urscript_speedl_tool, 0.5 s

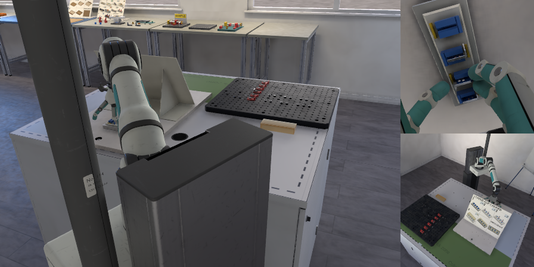R -332 586 1302, 6 99 13, 100 -6 -1, 151, tips 0 -118 127, 15 -4 147, 9 13 147, -69 95 130, -29 -10 146. Base. Camera 624, -2 45 89, 100 4 0

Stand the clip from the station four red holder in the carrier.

speedl(in_tool([0.005, 0.003, -0.016, 0.00, 0.00, 0.00]), a=5)
rq_move(12)
set_thumb([0.000, 0.000, 0.000])
set_index([-0.002, 0.000, 0.000])
set_middle([-0.001, -0.002, 0.001])
set_ring([0.000, 0.000, 0.000])
set_little([0.000, 0.000, 0.000])
set_base([0.000, 0.000, 0.000])
